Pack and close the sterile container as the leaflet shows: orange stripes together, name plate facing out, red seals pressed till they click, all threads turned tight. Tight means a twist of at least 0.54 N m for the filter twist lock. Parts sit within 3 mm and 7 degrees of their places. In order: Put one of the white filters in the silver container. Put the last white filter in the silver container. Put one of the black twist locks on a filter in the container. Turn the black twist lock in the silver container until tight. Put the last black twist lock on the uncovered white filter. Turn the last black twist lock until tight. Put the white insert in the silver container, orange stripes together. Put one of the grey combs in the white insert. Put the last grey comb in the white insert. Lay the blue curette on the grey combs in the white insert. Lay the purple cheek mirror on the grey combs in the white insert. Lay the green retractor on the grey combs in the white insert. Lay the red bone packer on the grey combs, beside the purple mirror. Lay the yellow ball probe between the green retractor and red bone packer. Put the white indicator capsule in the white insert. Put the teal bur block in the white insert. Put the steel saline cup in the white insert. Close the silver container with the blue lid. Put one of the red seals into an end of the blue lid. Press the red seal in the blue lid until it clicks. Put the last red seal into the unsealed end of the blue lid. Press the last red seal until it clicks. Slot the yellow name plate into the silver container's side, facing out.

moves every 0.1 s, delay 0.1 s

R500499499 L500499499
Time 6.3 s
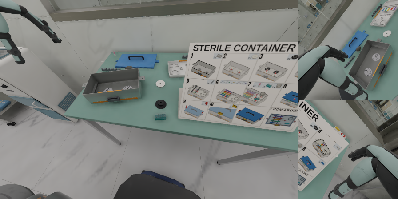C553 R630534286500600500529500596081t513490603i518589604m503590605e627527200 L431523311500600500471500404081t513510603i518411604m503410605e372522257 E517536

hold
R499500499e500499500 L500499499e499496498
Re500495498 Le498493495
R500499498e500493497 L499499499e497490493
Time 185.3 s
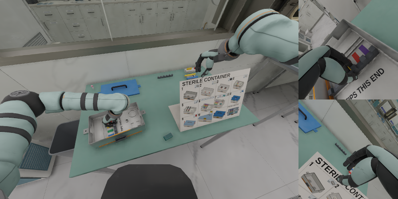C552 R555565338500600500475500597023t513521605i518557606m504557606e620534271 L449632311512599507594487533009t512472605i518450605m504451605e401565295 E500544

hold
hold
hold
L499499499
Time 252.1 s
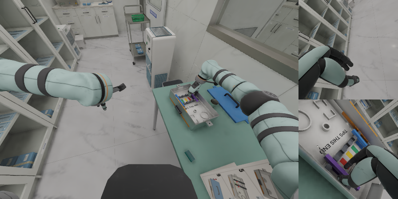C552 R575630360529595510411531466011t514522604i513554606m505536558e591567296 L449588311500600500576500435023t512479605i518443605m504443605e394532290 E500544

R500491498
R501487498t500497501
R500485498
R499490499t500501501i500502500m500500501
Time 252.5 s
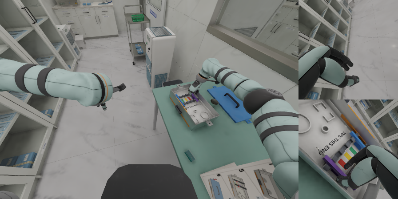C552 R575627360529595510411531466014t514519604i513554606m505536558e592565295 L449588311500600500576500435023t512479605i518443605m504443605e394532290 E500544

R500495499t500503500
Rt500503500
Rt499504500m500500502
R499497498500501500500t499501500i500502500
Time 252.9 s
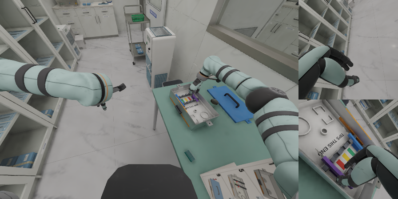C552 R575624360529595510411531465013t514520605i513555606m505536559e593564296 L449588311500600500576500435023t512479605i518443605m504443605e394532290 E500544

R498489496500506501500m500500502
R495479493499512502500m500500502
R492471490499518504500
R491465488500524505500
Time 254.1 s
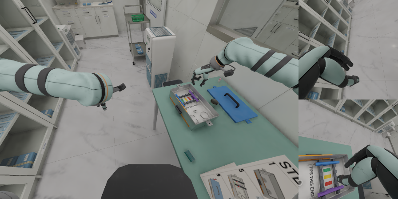C552 R564590348513599493416515553013t513521605i513557606m506536562e617544278 L449588311500600500576500435023t512479605i518443605m504443605e394532290 E500544

R489464485504529504500
R489464486504528504500
R489466486504527503500
R490469487504526502500
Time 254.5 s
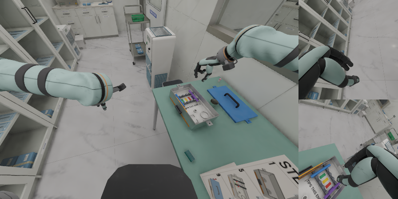C552 R559574342503600495446506584013t513521605i513557606m506536562e621533270 L449588311500600500576500435023t512479605i518443605m504443605e394532290 E500544

R492475489503520502500
R494482492502514501500
R497491496501507501500
R499497499
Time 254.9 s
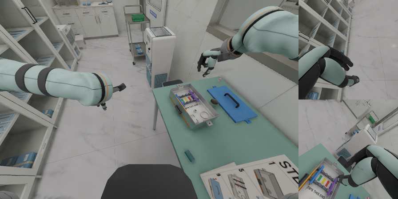C552 R556564337500600500474500597013t513521605i513557606m506536562e620527268 L449588311500600500576500435023t512479605i518443605m504443605e394532290 E500544

R500498499500500500500
hold
B499500499
B492498490
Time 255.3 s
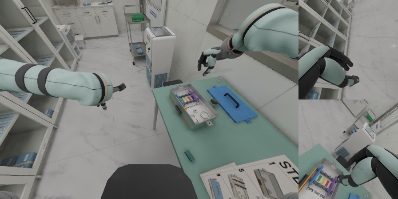C552 R556563337500600500476500597013t513521605i513557606m506536562e620526268 L449588311500600500576500435023t512479605i518443605m504443605e394532290 E500544

B480496473
B467494457
B458493446
B454492441
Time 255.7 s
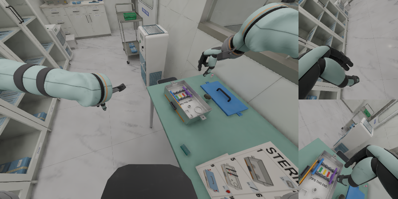C552 R556564336500600500476501597013t513521605i513557606m506536562e621526264 L449589309500600499576499435023t512479605i518443605m504443605e395531287 E500544

B457493444
B465494454
B476496468
hold
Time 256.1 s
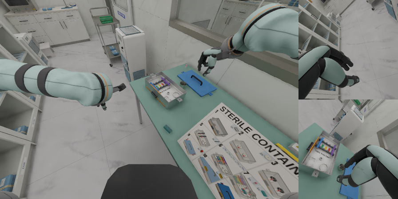C551 R555563338499600501475499597013t513521605i513557606m506536562e618527271 L448588312499600500576501435023t512479605i518443605m504443605e393533292 E500544

hold
hold
hold
hold
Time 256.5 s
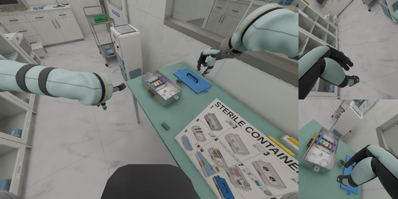C552 R556564338500600500475500597013t513521605i513557606m506536562e620526268 L449589311500600499576499435023t512479605i518443605m504443605e394533289 E500544

hold
hold
hold
hold
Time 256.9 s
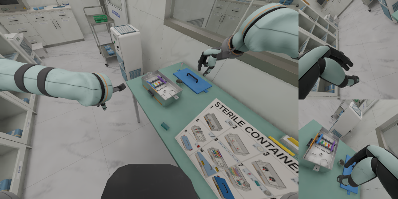C552 R556563337500600501476499597013t513521605i513557606m506536562e620526269 L449588311500600500576500435023t512479605i518443605m504443605e394532290 E500544

hold
hold
R501498499501500500500
R503499505503500501500
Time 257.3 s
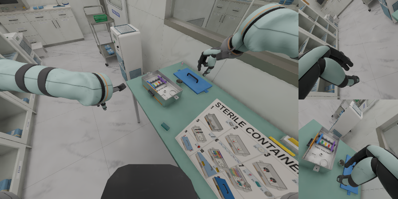C552 R556563337500600500476500597013t513521605i513557606m506536562e620526268 L449588311500600500576500435023t512479605i518443605m504443605e394532290 E500544

R507501512506500501500
R512503519509500501500e503502496
R516503525513500501500e504501494
R521503528517499500500e505504493
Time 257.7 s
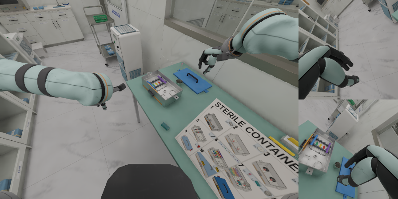C552 R559564343499600508475491597013t513521605i513557606m506536562e621527267 L449588311500600500576500435023t512479605i518443605m504443605e394532290 E500544

R527504529519496497500e507507491
R532505529521493494500e507509491
R535507526523490491500e508508488
R537510520523487487500e508507487
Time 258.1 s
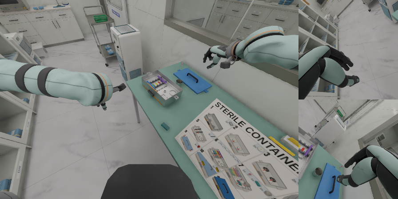C552 R571566357501594535469467589013t513521605i513557606m506536562e624530263 L449588311500600500576500435023t512479605i518443605m504443605e394532290 E500544

R537514510522483483500e508506485
R535521499519478480500e507506486
R532530487514474477500
R530539474509470475500e506504485
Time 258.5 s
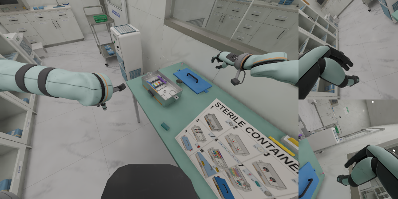C552 R587573363509576564438454563013t513521605i513557606m506536562e627532256 L449588311500600500576500435023t512479605i518443605m504443605e394532290 E500544

R529548459503467475500e506504484
R531556444496466476500
R534558432490466478500
R537556422484467481500
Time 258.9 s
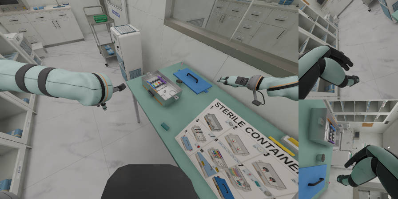C552 R601595347502570572404482521013t513521605i513557606m506536562e630533247 L449588311500600500576500435023t512479605i518443605m504443605e394533290 E500544

R540550414479470484500
R542541410476473488500
R541530410473477491500
R537519415473482493500
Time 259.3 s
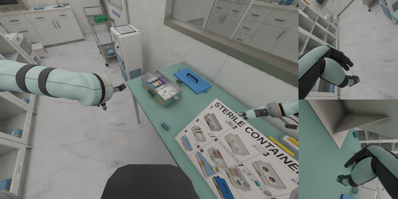C552 R618618309492587548403505476013t513521605i513557606m506536562e631533240 L449588311500600500576500435023t512479605i518443605m504443605e394533290 E500544

R532509424475486495500
R527502435477490496500
R521498448481493497500
R514495463486496498500
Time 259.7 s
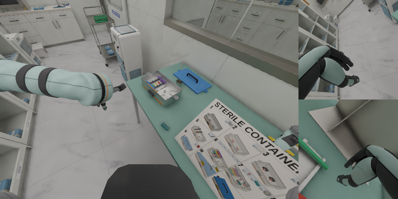C552 R633624274493599512411499455013t513521605i513557606m506536562e631531235 L449588311500600500576500435023t512479605i518443605m504443605e394533290 E500544

R508495477491498499500
R503497490495499500500
R500499498498499500500
hold
